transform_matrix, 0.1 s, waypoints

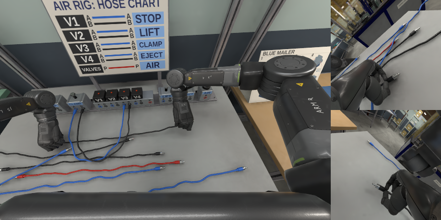R 347 -85 914, 0 0 -100, -97 -25 0, 0, tips 17 38 106, 19 53 107, 6 45 63, -10 43 56, -22 42 51. L 277 492 859, 0 0 -100, 100 8 0, 0, tips 16 -36 107, 19 -51 108, 6 -45 64, -10 -42 57, -22 -42 52. Base. Head 0 54. Camera 70 2 1426, 58 0 -82, 0 -100 0
right matrix: 0.254 -0.967 0.001 0.347 -0.967 -0.254 0.003 -0.085 -0.003 -0.001 -1.000 0.914; gripper: 0.000; thumb: 0.017 0.038 0.106; index: 0.019 0.053 0.107; middle: 0.006 0.045 0.063; ring: -0.010 0.043 0.056; little: -0.022 0.042 0.051
left matrix: -0.077 0.997 -0.001 0.277 0.997 0.077 -0.002 0.492 -0.002 -0.001 -1.000 0.859; gripper: 0.000; thumb: 0.016 -0.036 0.107; index: 0.019 -0.051 0.108; middle: 0.006 -0.045 0.064; ring: -0.010 -0.042 0.057; little: -0.022 -0.042 0.052
base: 0.000 0.000 0.000
head: -0.001 0.944

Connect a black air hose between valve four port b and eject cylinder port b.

right matrix: 0.254 -0.967 0.001 0.346 -0.967 -0.254 0.003 -0.086 -0.003 -0.002 -1.000 0.914; thumb: 0.021 0.060 0.090; index: 0.024 0.033 0.092; little: -0.021 0.041 0.051
left matrix: -0.079 0.997 -0.004 0.277 0.997 0.079 0.000 0.492 0.001 -0.004 -1.000 0.859; thumb: 0.019 -0.048 0.101; index: 0.021 -0.044 0.100; middle: 0.006 -0.044 0.067; ring: -0.010 -0.041 0.059; little: -0.022 -0.041 0.053
head: -0.003 0.943
